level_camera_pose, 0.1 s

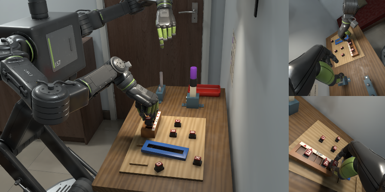R -14 542 916, 2 100 0, 97 -2 -22, 5, tips 15 32 124, 16 59 125, 6 45 62, -10 43 56, -22 41 51. L 53 342 1163, 0 100 1, 3 -1 100, 20, tips 15 -22 124, 15 -71 125, 7 -43 74, -10 -40 66, -21 -39 60. Base. Camera 625, -2 44 90, 100 5 0
R496635479502600500597498478005t500500500i500500500m500500500r500500500l500500500 L513585541500600501503499600020t500500500i500500500m500500500r500500500l500500500 B500500500

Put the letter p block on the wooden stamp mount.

R496636479501600499597499477000t503526489i505475488r500499500l501500500 Lr500500499l499500499
